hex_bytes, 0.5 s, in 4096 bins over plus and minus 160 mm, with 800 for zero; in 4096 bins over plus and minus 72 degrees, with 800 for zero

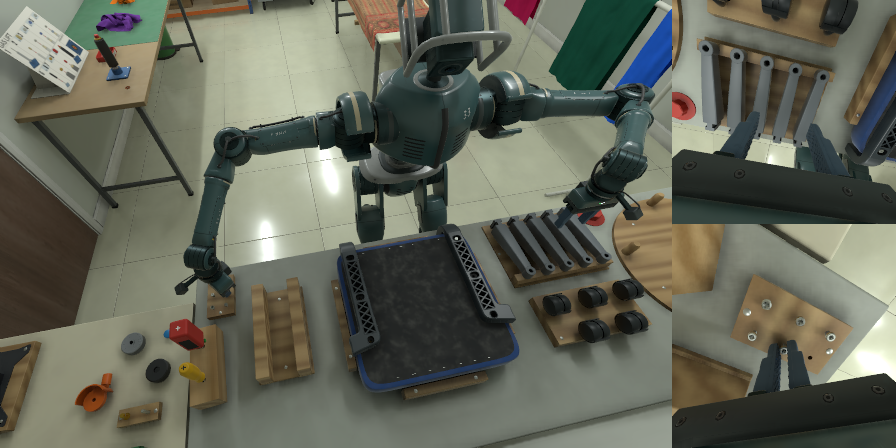R -365 926 411, 0 100 0, -78 0 63, 10. L 618 746 523, 0 100 0, -98 0 -19, 60. Base. Camera 968, -2 82 58, 100 3 0

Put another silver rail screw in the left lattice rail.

7F47F26BC800800800EF080080080080080080073D800800800
